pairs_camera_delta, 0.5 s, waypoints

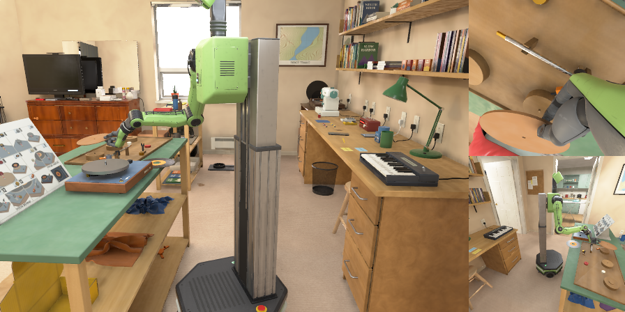R -646 -85 1643, -96 -2 27, 5 97 26, 0, tips 16 39 124, 18 53 125, 7 45 63, -10 43 56. Base. Camera 475, 0 -96 -27

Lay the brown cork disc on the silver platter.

position x=+4 y=-29 z=+0 rotation rx=+1.6 ry=-10.1 rz=+4.3 thumb thumb_x=+2 thumb_y=+13 thumb_z=-4 index index_x=+1 index_y=-10 index_z=-4 middle middle_x=+0 middle_y=+0 middle_z=+0 ring ring_x=+0 ring_y=-1 ring_z=+0 | base forward=+0 left=+0 turn_left=+0.0
